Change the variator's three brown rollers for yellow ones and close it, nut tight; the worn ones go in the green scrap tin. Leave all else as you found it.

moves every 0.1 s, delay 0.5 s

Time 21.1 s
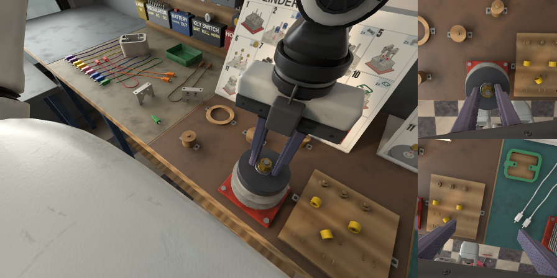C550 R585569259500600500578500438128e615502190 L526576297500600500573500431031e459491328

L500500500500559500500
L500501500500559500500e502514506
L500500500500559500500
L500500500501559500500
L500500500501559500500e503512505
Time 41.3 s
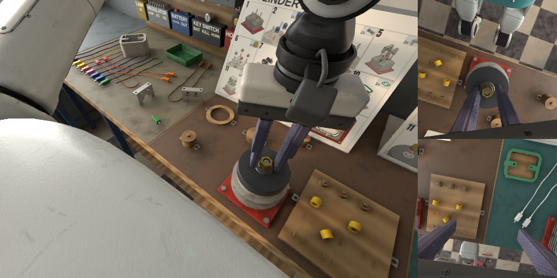C550 R585569259500600500578500438128e615502190 L526575297500600500409500542031e463511338

L500500500500517500500e500500500
L500500500500506500500
hold
hold
hold
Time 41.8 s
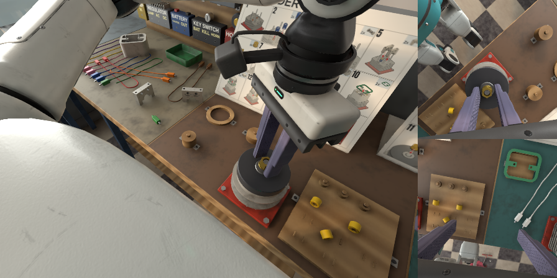C550 R585569259500600500578500438128e615502190 L526575297500600500480500598019e464517339

hold
L500500500500482500500
L500500500500463500500
L500500500500452500500e497489497
L500500500500446500500
L500500500500444500500
L500500500500444500500e497487496
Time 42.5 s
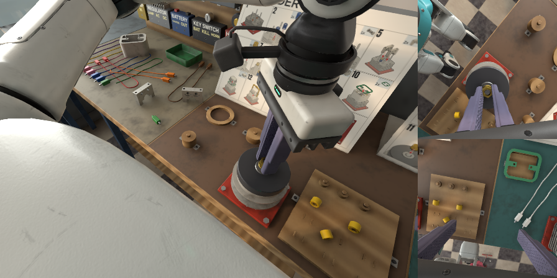C550 R585569259500600500578500438128e615502190 L526575297500600500482500598018e464516339

L500500500500443500500
L500500500500443500500
L500500500500443500500e497486495
L500500500500443500500
L500500500500443500500
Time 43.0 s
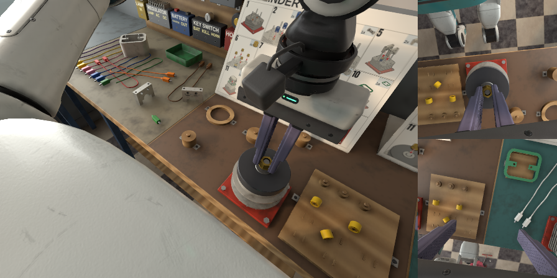C550 R585569259500600500578500438128e615502190 L526575297500600500410500543018e462510337

L500500500500444500500e498485493
L500500500500444500500
L500500500500443500500
L500500500500443500500e498484492
L500500500500443500500
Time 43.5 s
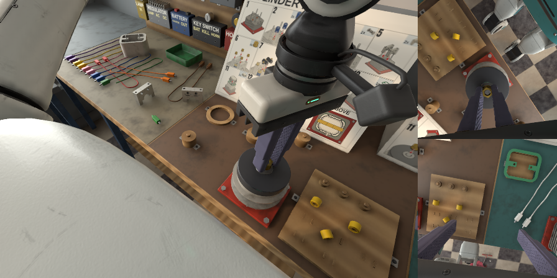C550 R585569259500600500578500438128e615502190 L526575297500600500419500441018e461504335

L500500500500444500500e498484490
L500500500500444500500
L500501500500443500500e498483488
L500501500500443500500
L500501500500443500500
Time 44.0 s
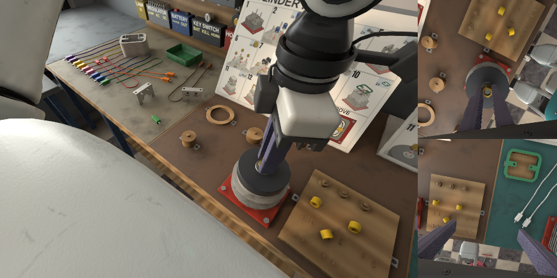C550 R585569259500600500578500438128e615502190 L526575297500600500512500401018e460496331

L500501500500444500500e499482485
L500501500500446500500
L499501500500451500500
L499501501500467500500
L500501501500484500500
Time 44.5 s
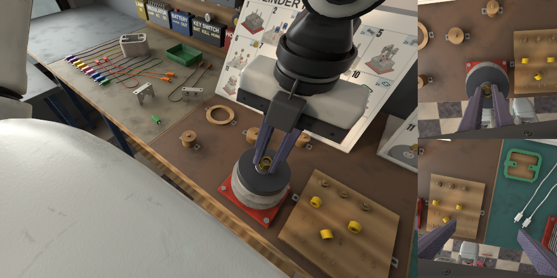C550 R585569259500600500578500438128e615502190 L526575297500600500593500462018e459487325

L500501500500494500500
hold
hold
hold
L499499500
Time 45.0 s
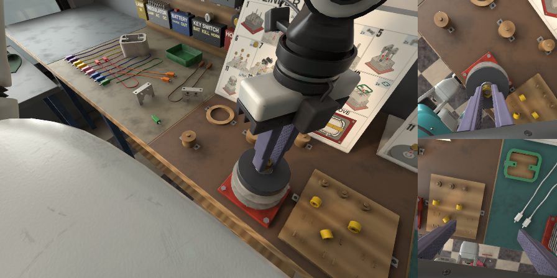C550 R585569259500600500578500438128e615502190 L526575297500600500591500541018e459480319

L499497500
hold
hold
hold
L500501500
L500503500e503497497
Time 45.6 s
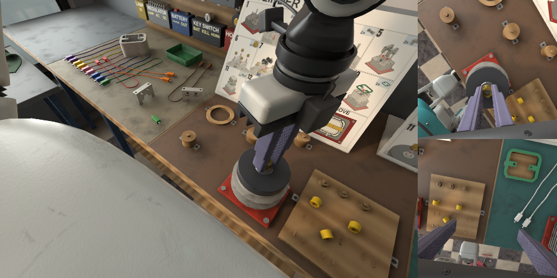C550 R585569259500600500578500438128e615502190 L526574297500600500590500544018e458480318

Le503497496
L500500500501500500500
hold
hold
L500500500500500500513
hold
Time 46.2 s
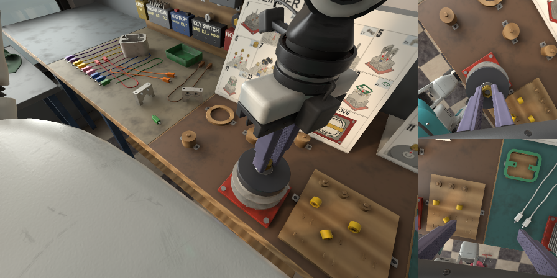C550 R585569259500600500578500438128e615502190 L526575297500600500590500544018e459479318

hold
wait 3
L500500501500503500500
L500500500500519500500
L500500500500536501500
L500500500500548501500
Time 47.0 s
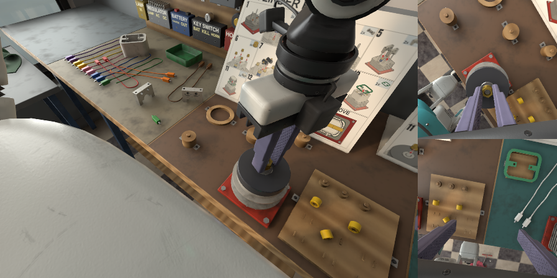C550 R585569259500600500578500438128e615502190 L526575297500600501590500544031e459479317

L500500500500555500500e500517515
L500501500499558500500
L500500500500558501500e501517514
L500500500500558500500
L500500500500557500500e501516511
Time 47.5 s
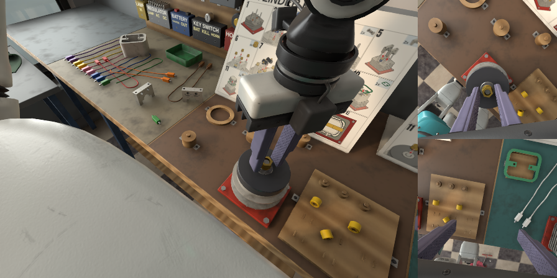C550 R585569259500600500578500438128e615502190 L526575297500600501600500509031e459484322

L500500500500555501500
L501500500500550501478e503512507
L500500500500534500500
L500500500500517500500
L500500500500506500500
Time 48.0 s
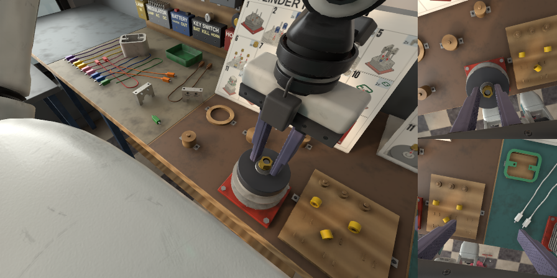C550 R585569259500600500578500438128e615503190 L526575297500600500555500416031e459494330

hold
hold
hold
hold
L500500500500483500500
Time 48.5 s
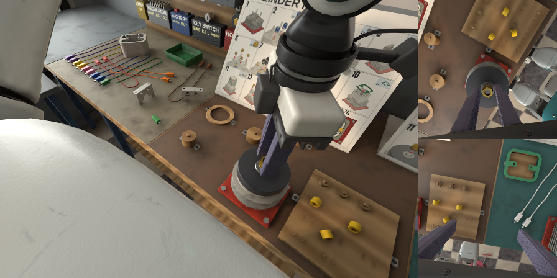C550 R585569259500600500578500438128e615502190 L526575297500600500494500400019e460498332

L500500500500464500500
L500500500500453500500e498485491
L500500500500448500500
L500500500500446500500
L500500500500446500500e498483488
L500500500500447500500
L500500500501452500500
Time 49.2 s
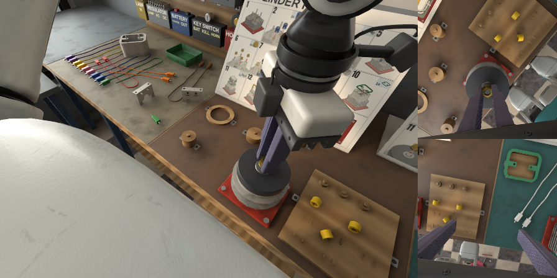C550 R585569259500600500578500438128e615502190 L526575297500600500528500404018e460494330

L500500500501468500500
L500500500500484499500
hold
L499500501500499500500
L500500500
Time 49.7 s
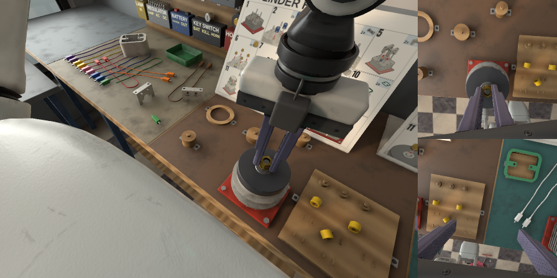C550 R585569259500600500578500438128e615502190 L526574297500600500596500471018e459486324

hold
hold
L500498500
L500497500
L500497500
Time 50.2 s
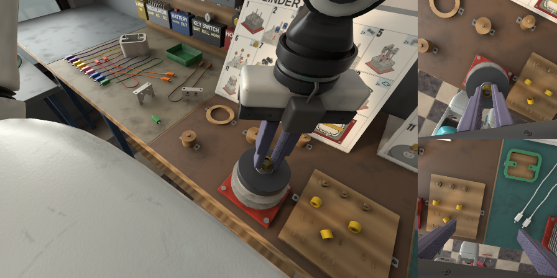C550 R585569259500600500578500438128e615502190 L526574297500600500600500493018e459485323

hold
hold
hold
L500499500
L500496500
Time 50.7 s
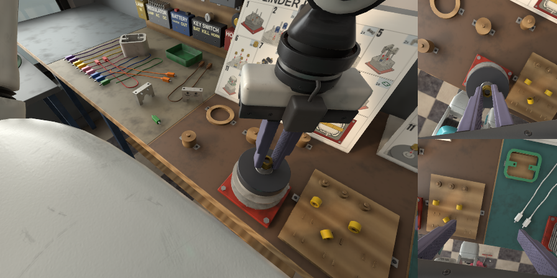C550 R585569259500600500578500438128e615502190 L526574297500600500600500493018e459485323

L500493500
L500491501
L503491508e497498499
L504494518e496501502
L497498529e488506507
L487503536e478511511
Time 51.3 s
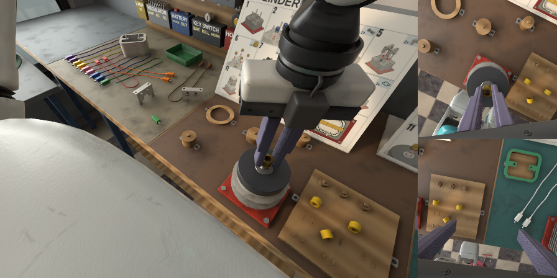C550 R585569259500600500578500438128e615502190 L526572297500600500600500493018e458484323

L475515534e471515513
L468528526e468517512
L468539513e474517511
L472543503
L479539497e489522512
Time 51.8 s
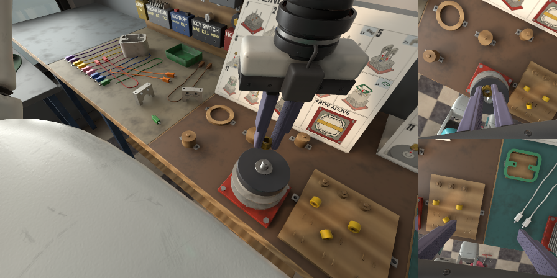C550 R585569259500600500578500438128e615502190 L524570309500600500600500493018e452487325

L487532496e494522512
L494528497
L498524499e504515508
L500517499e502515508
L500510500e500512506
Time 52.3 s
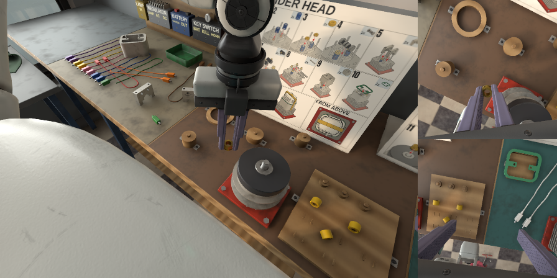C550 R585569259500600500578500438128e615503190 L509589315500600500600500493018e440497332

L500505500
hold
hold
hold
L500500500500500500513
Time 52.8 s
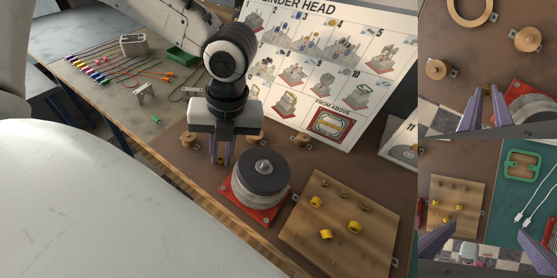C550 R585569259500600500578500438128e615502190 L507601314500600500600500493018e441506336

hold
hold
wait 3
L500498500
L500496500
L500491500
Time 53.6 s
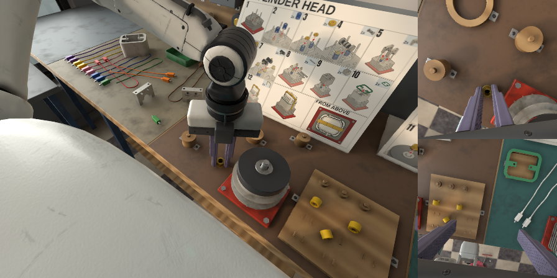C550 R585569259500600500578500438128e615502190 L507601314500600500600500493031e441506336

L500486500
L500479500
L500473500
L501467499
L504461497e496484491
L510454491e504478489
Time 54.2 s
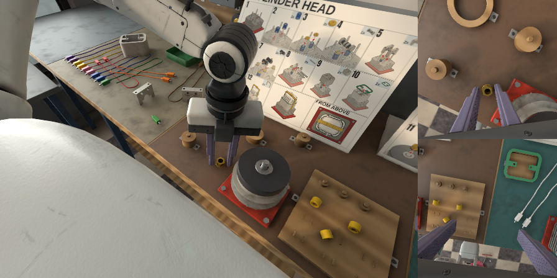C550 R585569259500600500578500438128e615502190 L507598314500600500600500493031e440505336

L519448482e516474487
L528457473499500500540e529473486
L536478466499500500540
L534499469500500500540
L523515479500500500540
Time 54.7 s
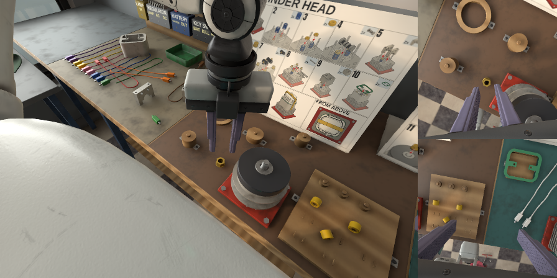C550 R585569259500600500578500438128e615502190 L509580313500600500600500493031e438497331

L511521490499500499540
L503520497499500499540
L500515500
L500509500
L500504500
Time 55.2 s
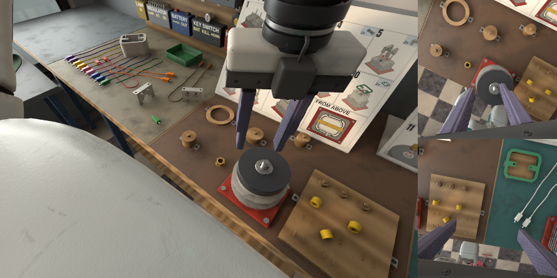C550 R585569259500600500578500438128e615502190 L524567299500600501600500493071e456488326

hold
hold
L500504500
L500508500
L500511500e504500499
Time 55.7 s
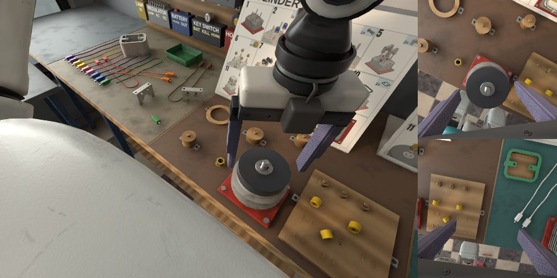C550 R585569259500600500578500438128e615502190 L526575297500600500600500493112e459490327

L500512500
L500510500
L500506500
L500503500
hold
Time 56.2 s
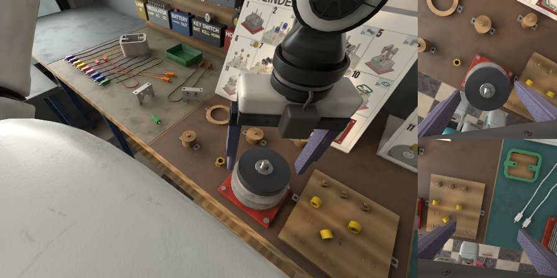C550 R585569259500600500578500438128e615502190 L526578297500600500600500493112e460491327

hold
L500500500500500500478
hold
hold
hold
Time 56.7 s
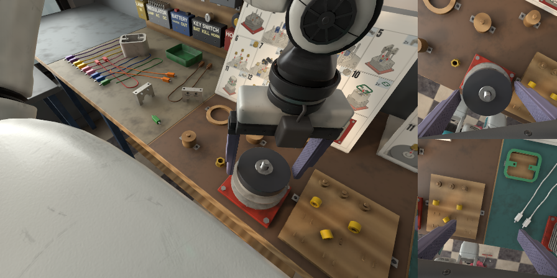C550 R585569259500600500578500438128e615502190 L526582297500600500600500493112e461491328

hold
hold
L500500500500500500493
L500500500500500500504
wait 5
L500497500
L500494500
L500489500
L500484500
L500477500
L498474502
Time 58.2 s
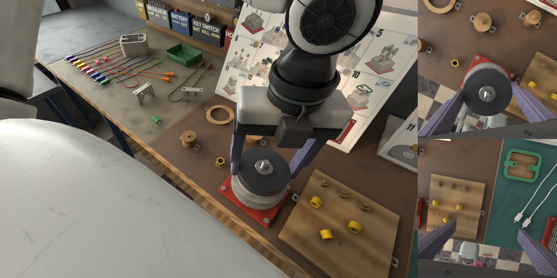C550 R585569259500600500578500438128e615502190 L526582297500600500600500493096e461491328

L488478512
L474487523e466503504
L460501534e452512507
L452514541501499501500
L450524543
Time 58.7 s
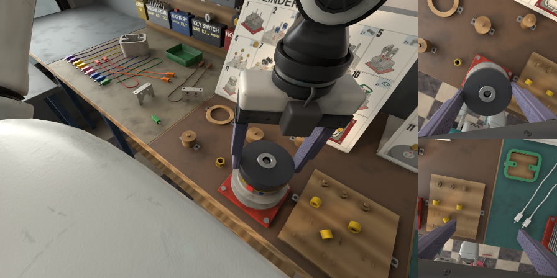C550 R585569259500600500578500438128e615502190 L526573297501600500600499493096e457489327

L452530542
L457534538
L463535532
L474532522
L484526514
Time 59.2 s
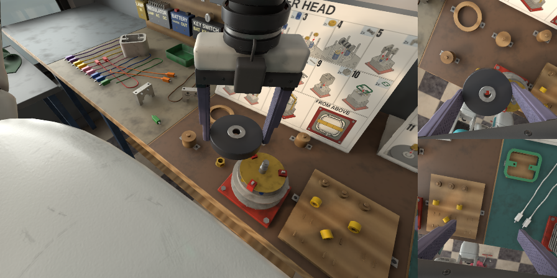C550 R585569259500600500578500438128e615503190 L507572313501600500600499494096e431499331

L493518507
L498513502
L500508500
L500505500
hold
